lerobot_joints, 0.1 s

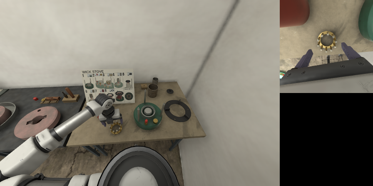R joints -95 88 96 134 96 87 132, 543 160 92, 0 0 -100, 15 -99 0, 96. Torso joints 673. Base. Camera 251 -3 667, 70 -3 -71, -4 -100 0
{"j1.pos": -95.0, "j2.pos": 88.0, "j3.pos": 96.2, "j4.pos": 134.3, "j5.pos": 95.9, "j6.pos": 87.0, "j7.pos": 131.7, "grip.pos": 87, "t1.pos": 673.5, "forward.pos": 0.0, "left.pos": 0.0, "turn_left.pos": 0.0}

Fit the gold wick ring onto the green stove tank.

{"j1.pos": -95.0, "j2.pos": 87.3, "j3.pos": 98.3, "j4.pos": 134.0, "j5.pos": 98.0, "j6.pos": 85.9, "j7.pos": 131.7, "grip.pos": 87, "t1.pos": 673.6, "forward.pos": 0.0, "left.pos": 0.0, "turn_left.pos": 0.0}
